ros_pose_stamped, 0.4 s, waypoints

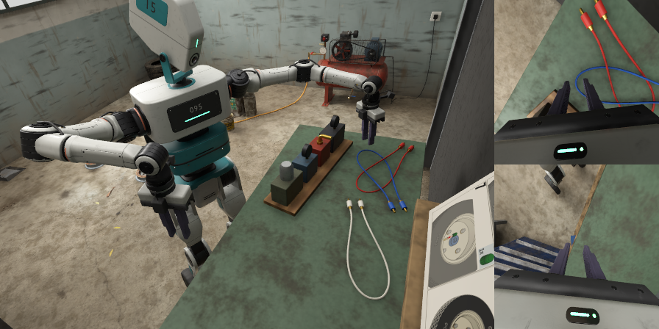R 460 -261 197, 0 0 -100, 76 65 0, 34. L 407 654 62, 2 7 -100, 96 -30 0, 34. Base. Camera 1087 -382 853, -69 41 -60, 58 81 -11
right_pose: {position: {x: 0.4599, y: -0.2608, z: 0.1970}, orientation: {x: 0.418, y: 0.908, z: 0.000, w: 0.001}}
right_gripper: {position: 0.0339}
left_pose: {position: {x: 0.4074, y: 0.6538, z: 0.0619}, orientation: {x: -0.804, y: -0.593, z: -0.028, w: 0.023}}
left_gripper: {position: 0.0339}
base: {forward: 0.0000, left: 0.0000, turn_left: 0.000}

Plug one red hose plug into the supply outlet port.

right_pose: {position: {x: 0.4598, y: -0.2606, z: 0.1973}, orientation: {x: 0.417, y: 0.909, z: 0.000, w: 0.002}}
left_pose: {position: {x: 0.3992, y: 0.6373, z: 0.0087}, orientation: {x: -0.773, y: -0.634, z: -0.030, w: 0.022}}
base: {forward: -0.0002, left: 0.0000, turn_left: 0.000}
